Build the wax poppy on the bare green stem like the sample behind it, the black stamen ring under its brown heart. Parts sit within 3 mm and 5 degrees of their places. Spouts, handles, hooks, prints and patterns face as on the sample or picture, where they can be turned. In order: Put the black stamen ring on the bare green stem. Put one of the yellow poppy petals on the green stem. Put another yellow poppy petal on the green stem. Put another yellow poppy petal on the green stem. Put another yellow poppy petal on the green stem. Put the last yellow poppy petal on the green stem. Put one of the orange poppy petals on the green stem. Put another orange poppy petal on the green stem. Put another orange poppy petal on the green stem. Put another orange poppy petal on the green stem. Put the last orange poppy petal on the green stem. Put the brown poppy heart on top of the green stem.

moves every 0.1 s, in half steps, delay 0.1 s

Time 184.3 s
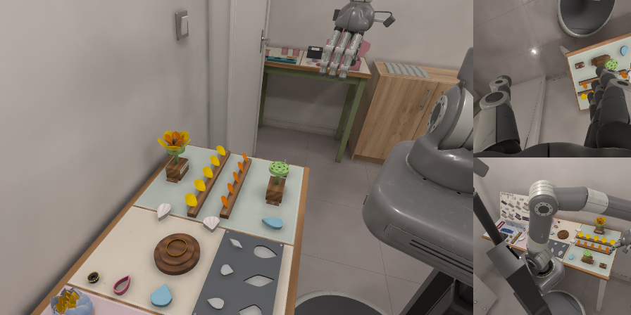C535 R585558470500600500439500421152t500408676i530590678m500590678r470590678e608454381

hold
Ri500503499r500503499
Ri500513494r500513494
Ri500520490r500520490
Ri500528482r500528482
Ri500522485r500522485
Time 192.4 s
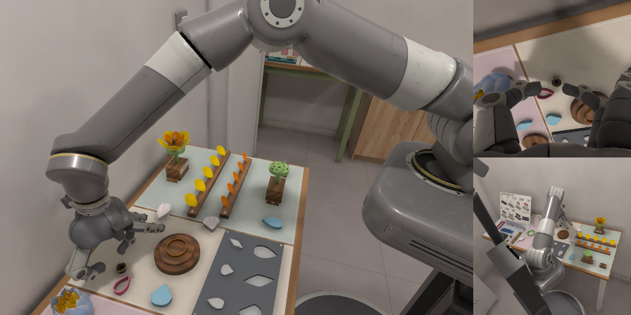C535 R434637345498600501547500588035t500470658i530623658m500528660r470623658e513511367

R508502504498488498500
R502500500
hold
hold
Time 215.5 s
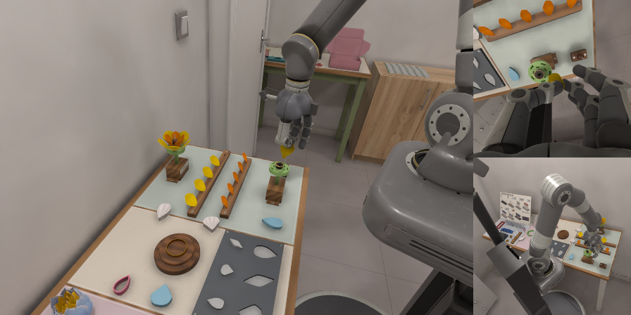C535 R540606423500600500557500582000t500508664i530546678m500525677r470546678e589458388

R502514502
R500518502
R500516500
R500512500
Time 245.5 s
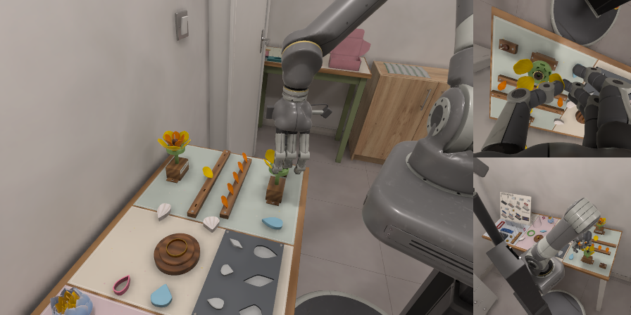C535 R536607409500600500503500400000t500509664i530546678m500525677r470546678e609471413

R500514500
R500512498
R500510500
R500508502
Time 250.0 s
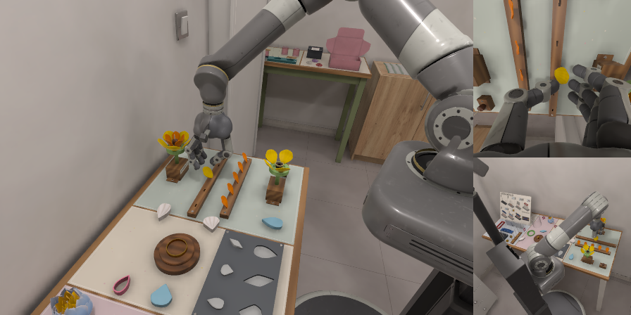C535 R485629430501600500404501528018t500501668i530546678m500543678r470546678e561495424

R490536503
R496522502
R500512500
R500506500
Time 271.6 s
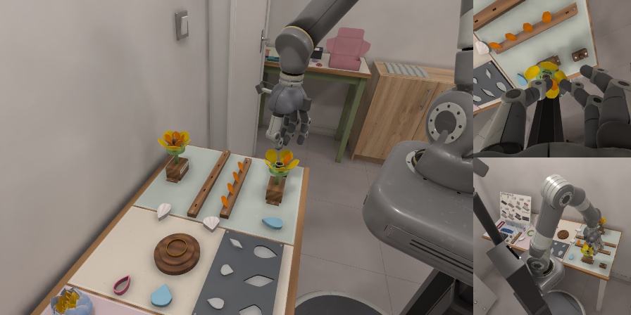C535 R534602423500600500560500580013t500489675i530560678m500525678r470560678e591458391

R461506524500404500500
R459510526500404500500e499532560
R454514528500404500500e496540566
R452518531500404500500e490544566
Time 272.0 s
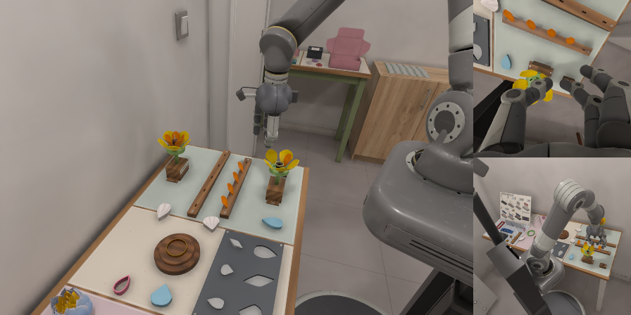C535 R525603428500600500489500599013t500489675i530560678m500525678r470560678e590465403

R448526533500404500500e482550565
R444534533500406500500e476558565
R442546535500408502500
R448556533500416502500
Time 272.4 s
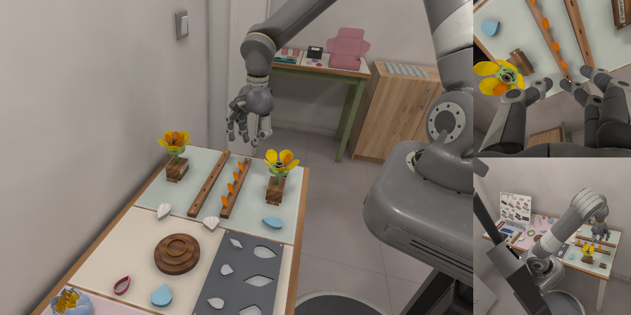C535 R513609435501600500425501566013t500489675i530560678m500525678r470560678e586476418

R471568520502446500500
R492576506502478500500
R506566498502494502500e485534523
R512550497e495524516
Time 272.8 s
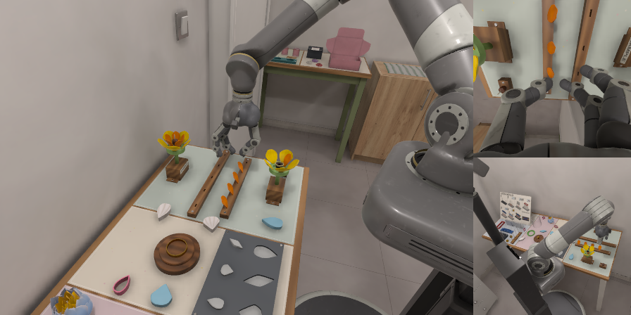C535 R506626440501600499404501528013t500489675i530560678m500525678r470560678e578492430

R512530497
R508518496
R504510498
R504506500
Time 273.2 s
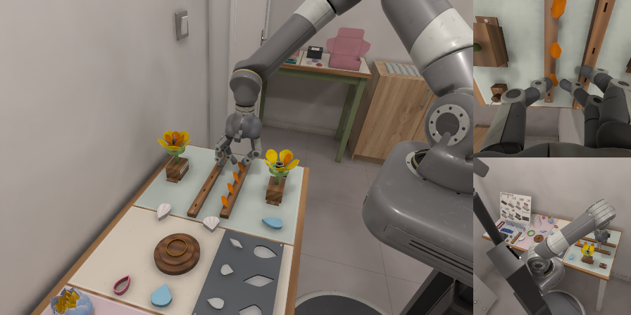C535 R508632439500600500404500528013t500489675i530560678m500525678r470560678e578494431

hold
hold
hold
Rt500512493m500492498
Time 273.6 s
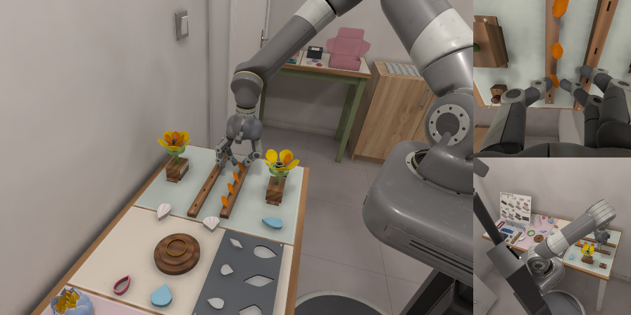C535 R509633439500600500404500528013t500489675i530560678m500525678r470560678e578494431

Rm500490497
Rm500490497
Rm500490496
Rt500506497m500490496
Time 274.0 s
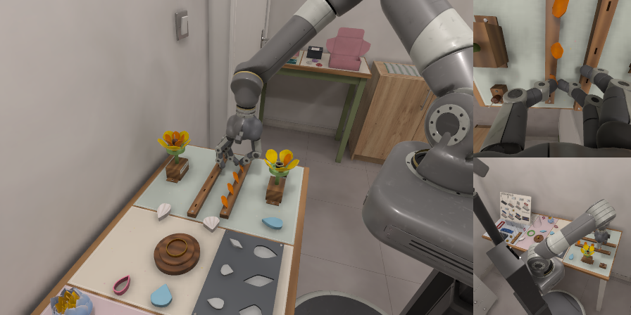C535 R509633439500600500404500528000t500498670i530560678m500519676r470560678e578494431

Rt500507496
Rt500509496
Rt500510496
Rt500510496
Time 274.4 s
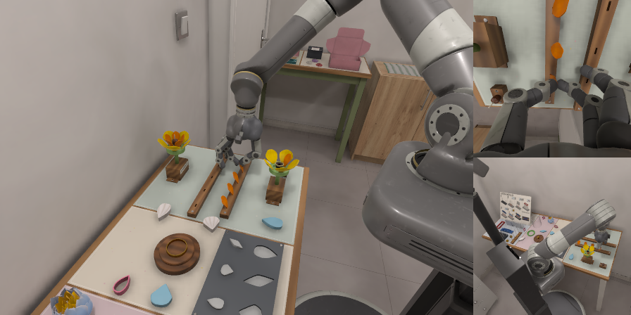C535 R509633439500600500404500528000t500499670i530560678m500519676r470560678e578494431

Rt500510496
hold
hold
R500482498
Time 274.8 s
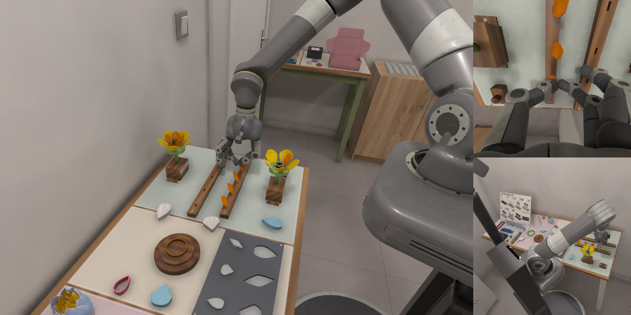C535 R509633439500600500404500528000t500501670i530560678m500520676r470560678e578494431

R500462498
R502438498500502500500
R506420496500510500500
R521410487500532500500e538440458
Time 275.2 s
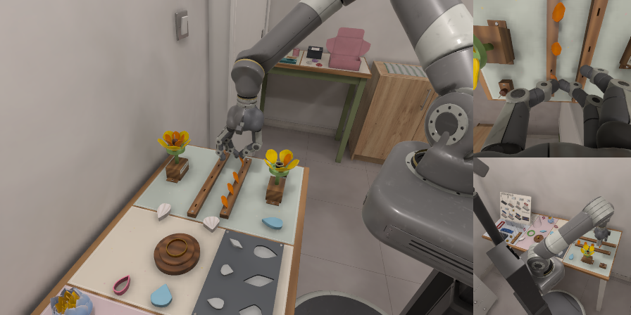C535 R509622439500600500404500530000t500502670i530560678m500521676r470560678e581489428

R535408476498554500500
R546410468498570500500
R552416465498578498500
R560436457498588498500
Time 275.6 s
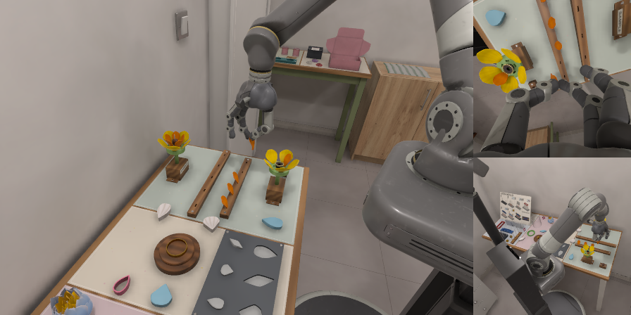C535 R517602434499600501426499567000t500502670i530560678m500521676r470560678e590473414

R569462452498594500500e529442405
R571494454498592500500e520458421
R562520459498582500500e505474444
R535532476498548498500e497492484
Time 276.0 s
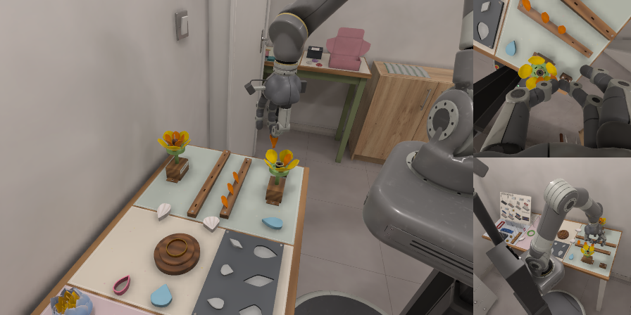C535 R532596423499600500487500599000t500502670i530560678m500521676r470560678e596459394

R513534491498516498500e491508518
R502524500e493508522
R500512502e497504512
Re500502504
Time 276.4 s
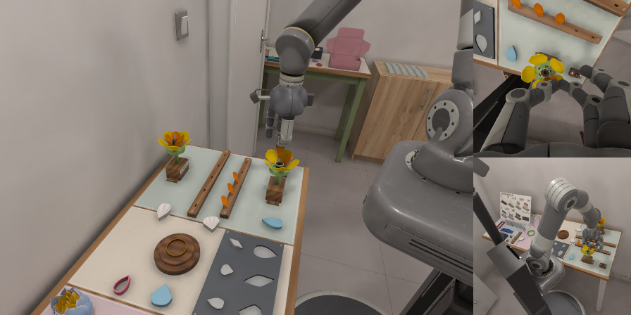C535 R535602421500600500501500600000t500502670i530560678m500521676r470560678e595459394

hold
hold
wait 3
R500506500500498500500
R502514498
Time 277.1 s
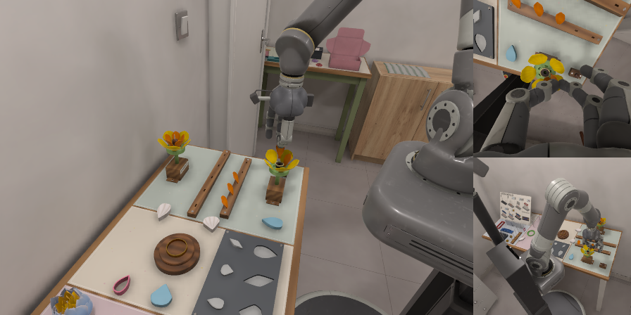C535 R535603421500600500501500600000t500502670i530560678m500521676r470560678e595460394

R502516498
R500514500
R500512500
R500510500
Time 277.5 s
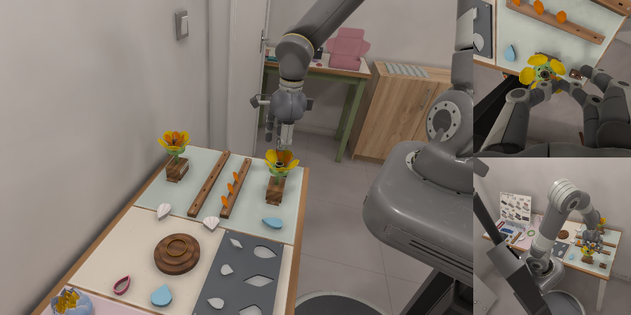C535 R535606421500600500500500600000t500502670i530560678m500521676r470560678e594461396

R500508500
R500506500
R500504498
R500504496
